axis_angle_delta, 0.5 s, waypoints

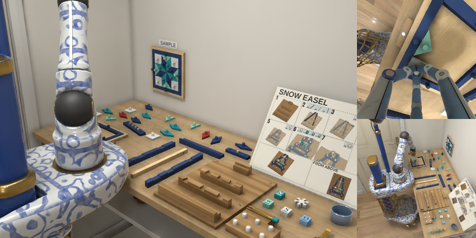R 280 299 39, 1 1 -100, 100 -1 1, 8, tips 0 -11 146, 10 6 147, -11 6 147. Base. Camera -516 -963 696, 67 64 -37, 69 -72 0

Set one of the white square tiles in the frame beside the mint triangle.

position: 0.0 -0.2 -1.0; gripper: 0.0; thumb: 0.0 0.6 -0.3; index: -0.9 -0.4 -0.5; middle: 0.9 -0.6 -0.5
